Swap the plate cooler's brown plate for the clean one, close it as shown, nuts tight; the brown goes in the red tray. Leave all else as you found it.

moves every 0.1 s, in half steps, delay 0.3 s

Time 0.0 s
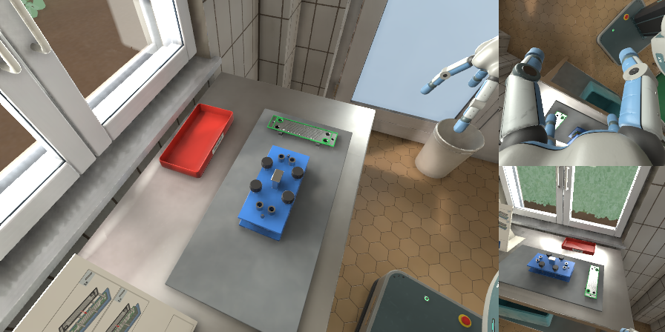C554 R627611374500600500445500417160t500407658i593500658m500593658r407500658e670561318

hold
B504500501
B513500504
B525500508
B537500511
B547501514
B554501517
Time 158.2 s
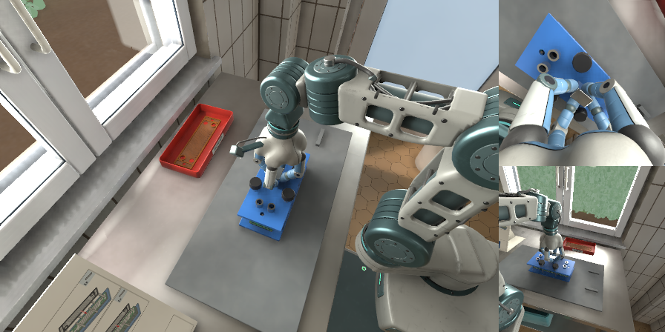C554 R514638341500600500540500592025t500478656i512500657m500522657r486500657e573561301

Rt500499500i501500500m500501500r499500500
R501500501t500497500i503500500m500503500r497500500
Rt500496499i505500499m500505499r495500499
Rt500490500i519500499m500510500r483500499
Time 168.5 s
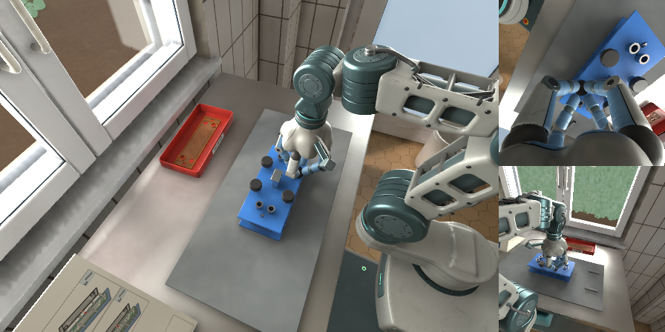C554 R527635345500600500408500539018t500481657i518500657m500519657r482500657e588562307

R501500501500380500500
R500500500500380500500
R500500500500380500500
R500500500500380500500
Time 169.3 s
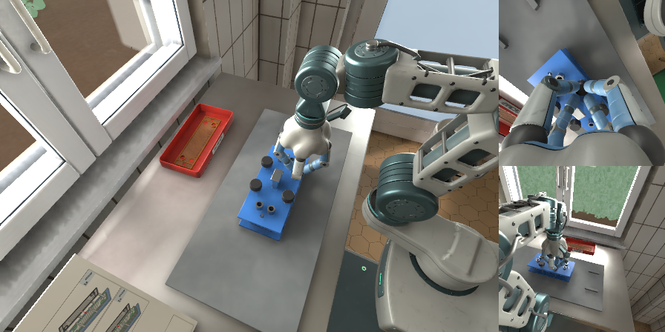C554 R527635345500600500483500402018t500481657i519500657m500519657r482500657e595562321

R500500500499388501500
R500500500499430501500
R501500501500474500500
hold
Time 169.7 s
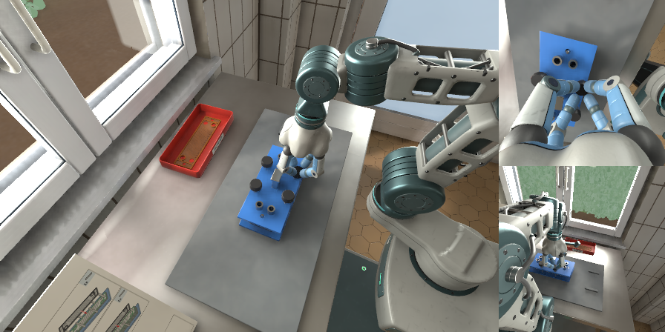C554 R527635345500600500574500433018t500481657i519500657m500519657r482500657e597561328

R500500500
R500502500
R500512500
R500522500500510500500
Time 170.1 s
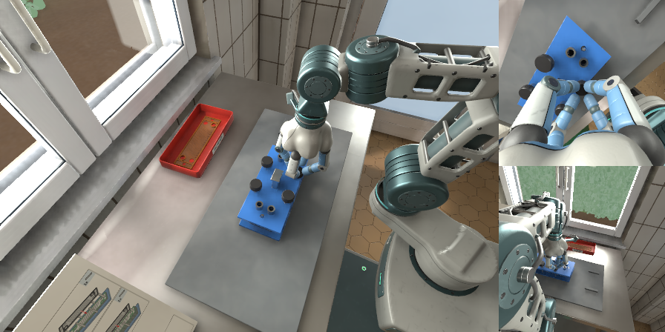C554 R528635345500600500587500450018t500481657i519500657m500519657r482500657e597561329

R500518500500550500500
R500516500500594500500
R500516500499618499500r499500501e489502471
R500514500499622499500
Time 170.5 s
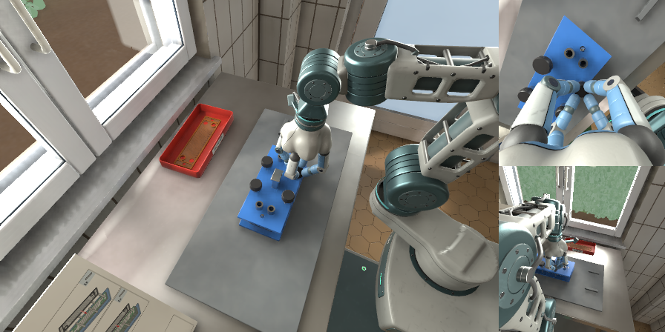C554 R527637345500600500582501443018t500482657i518500657m500518657r482500657e597561329

R500514500499622499500
R500514500499622499500t500499501
R500514500500624497500i501500501
R500516500500624497500
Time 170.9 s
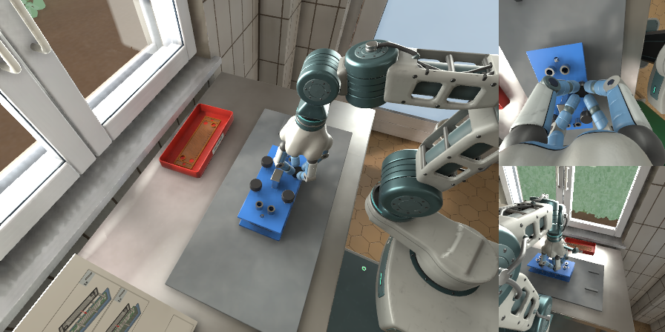C554 R527637345499600500513500401018t500482657i519500657m500519657r482500657e596561323

R500516500499622499500r498500501
R500514500499622499500
R500514500499622499500
R500516500499622499500i501500501
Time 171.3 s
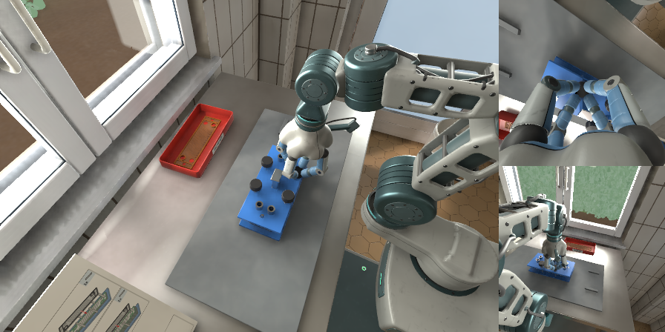C554 R527637345499600500430500429018t500481657i519500657m500519657r482500657e593562317

R500516500499622499500m500500501r498500502
R500516500499624499500
R500516500499624499500
R500516500499622499500
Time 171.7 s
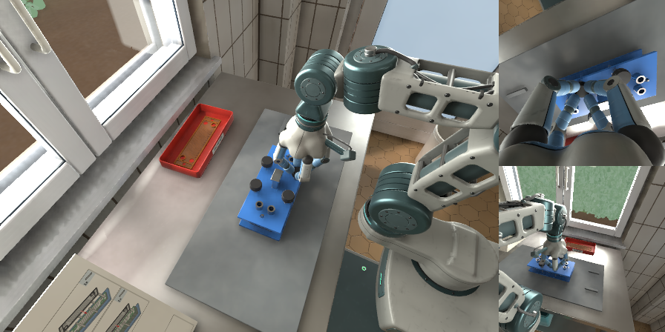C554 R527637345499600500401499510018t500481657i519500657m500519657r482500657e590562311

R500516500499622499500m500501501
R500516500500622500500
R500516500500622500500i501500501
R500516500499622499500
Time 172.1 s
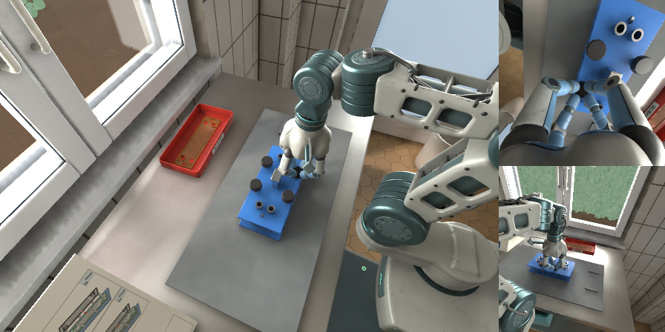C554 R527637345500600500446500584018t500481658i519500657m500518658r482500657e586562305

R500516500499622499500
R500516500499624499500t500499500r497500501
R500516500500624500500
R500516500500622500500i501500501
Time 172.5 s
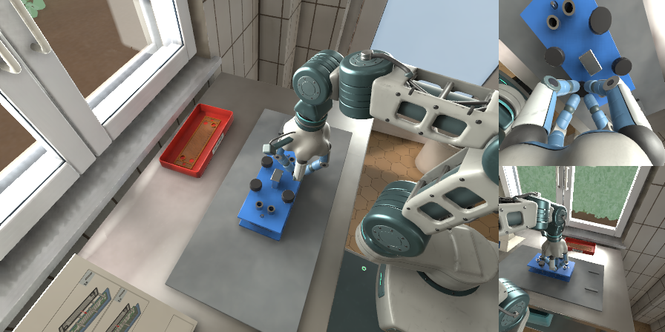C554 R527637345500600500543500590018t500481658i519500657m500519658r482500658e581561299

R500516500500622500500
R500516500499622499500m500501500
R500516500499622499500
R500516500499614499500
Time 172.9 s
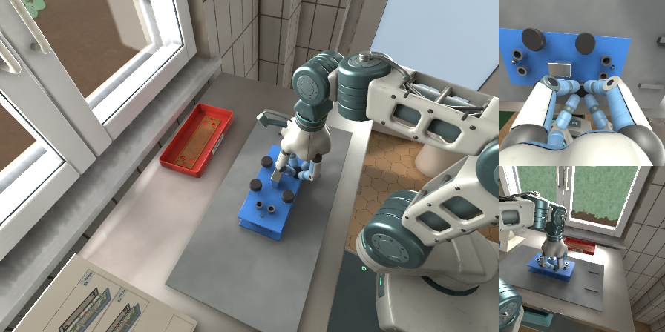C554 R527637345499600500594500533019t500481657i518500657m500519658r481500657e579561296

R500514500500574500500t500500501
Rr498500502
hold
R500516500499502499500i502500501
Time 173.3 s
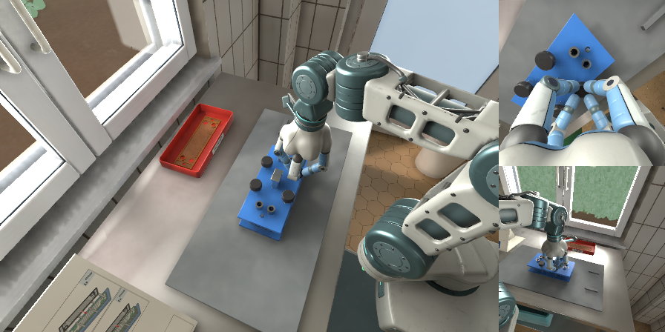C554 R527637345500600500588500453019t500481657i518500657m500519657r481500657e576561293

hold
hold
R500502500t500497500i505500501m500504501r494500501
R500492500499492499500t500496499i506500501r493500501
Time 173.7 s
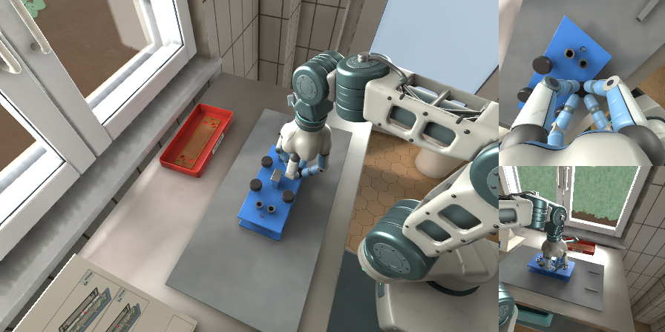C554 R527637345499600500585501448019t500481658i519500658m500519657r481500658e576561293

R500492500500450500500m500504501
R500494500500406500500t500499500i501500500m500501500r499500500
R500498500501384499500i499500499r502500499
R499500501500380500500i498500499
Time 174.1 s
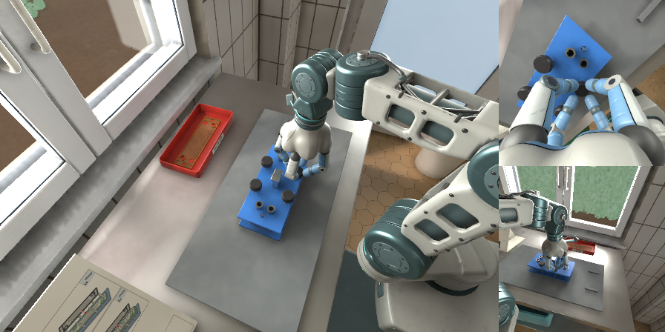C554 R527636346500600500589500454025t500478657i523500658m500522658r476500659e576561293

R500500500500378500500r502500499
R501500501500378500500t500502499i498500499m500498499r502500499
R500500500500380500500t500508497i488500495m500487495r512500495
R500500500500380500500t500503500i496500500m500497500r504500500
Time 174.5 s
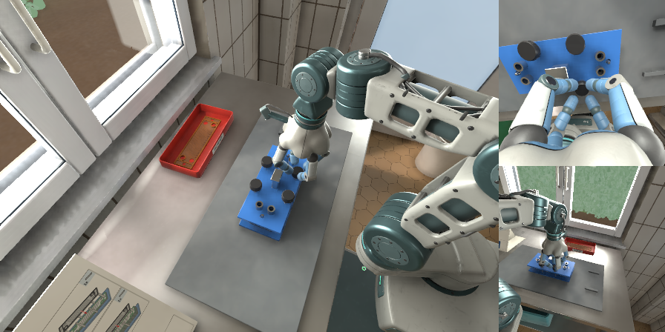C554 R527636345500600500593500536026t500478658i523500658m500522658r477500658e578561295

R500500500500380500500t500509496i485500493m500485493r515500493
R501502501499380499500t500498501i503500501m500502501r497500501
R501502501499380499500i504500502m500504502r496500502
R500500500500380500500t500496503
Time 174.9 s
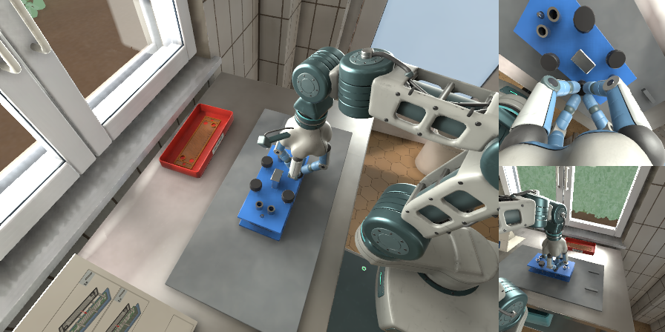C554 R527635345500600501518499598012t500484656i514500655m500514655r485500655e582562299

R500500500500380500500i503500502m500504502
R500500500500380500500
R500500500500380500500
R500500500500380500500
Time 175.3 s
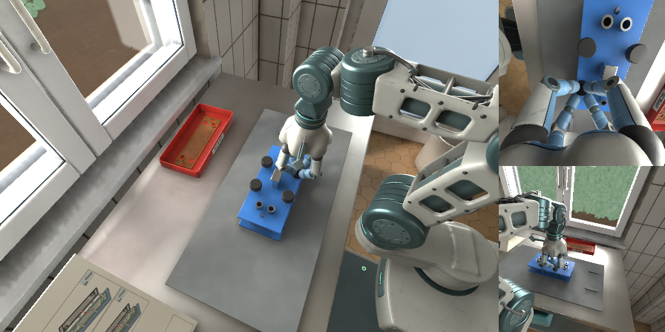C554 R527636345500600500443500582017t500481657i518500657m500517657r482500657e585562303

R500500500499380499500
R499500501499380499500
R499500501500380500500
R500500500500380500500
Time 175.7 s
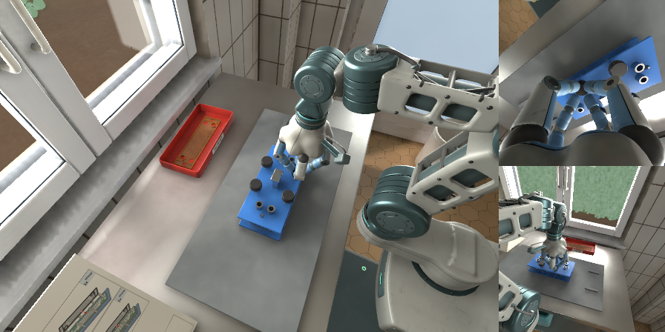C554 R527636345500600500400500507018t500481658i518500657m500519657r482500657e589562309

R501500499500380500500
R500502500500380500500
R500500500500380500500
R500500500500380500500
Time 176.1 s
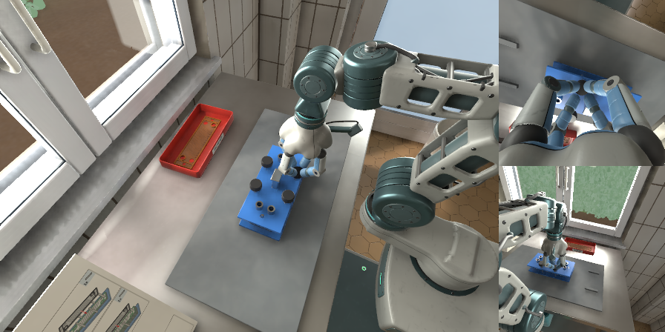C554 R527635345500600500433500426018t500481658i518500657m500519657r482500657e592562316

R500500500499380501500
R501500501499378501500
R501500501500378500500
R500500500500388500500
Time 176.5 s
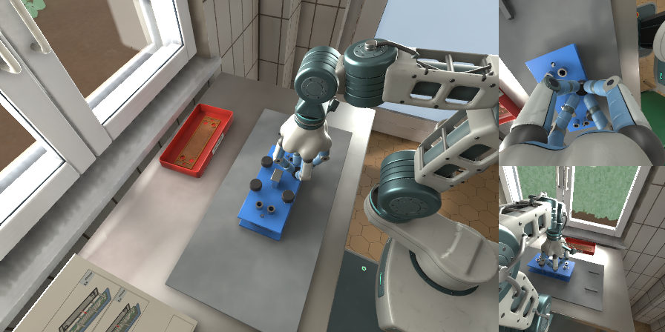C554 R527636345500600500527500404018t500481658i518500657m500519657r482500657e596561324

R499500499500430500500
R500500500
hold
hold
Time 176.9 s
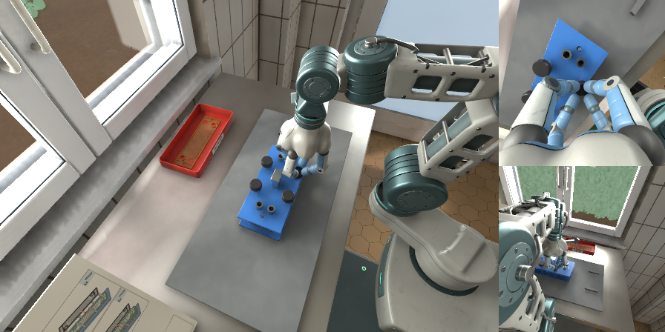C554 R527636345500600500584500446018t500481658i518500657m500519657r482500657e597561328

R500512500500500500500
R500524500500508500500
R500518500500550500500
R500516500500596500500
